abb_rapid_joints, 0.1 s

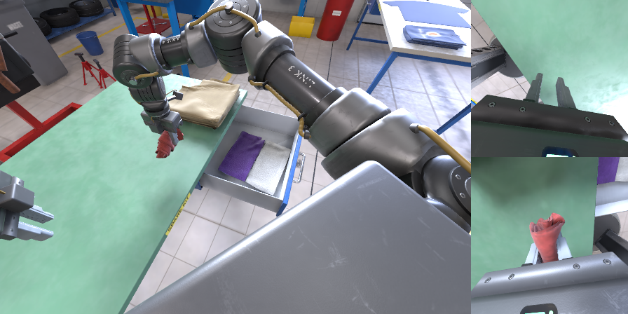R joints 101 0 -113 69 -72 18 29, 595 -51 886, 1 0 -100, -76 -65 0, 24. L joints 132 35 -120 137 -63 20 -83, 386 241 1001, 0 0 -100, 100 0 0, 28. Torso joints 678. Base. Head -30 54. Camera 114 -36 1364, 51 -29 -81, -50 -87 0
T_ROB_R: MoveAbsJ [101.0,0.0,-112.8,68.5,-72.5,18.1,28.7], vmax, fine, tool0;
T_ROB_R: g_MoveTo 23.8;
T_ROB_L: MoveAbsJ [132.4,35.3,-120.5,136.8,-62.9,20.5,-83.0], vmax, fine, tool0;
T_ROB_L: g_MoveTo 27.9;
Set_torso [678.1];
Set_base [0.0,0.0,0.0];
Set_head [-30.1,54.0];

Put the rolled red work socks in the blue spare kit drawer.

T_ROB_R: MoveAbsJ [101.1,-0.1,-112.8,68.1,-72.6,18.9,27.9], vmax, fine, tool0;
T_ROB_R: g_MoveTo 22.0;
T_ROB_L: MoveAbsJ [132.3,35.3,-120.5,136.8,-62.9,20.4,-83.1], vmax, fine, tool0;
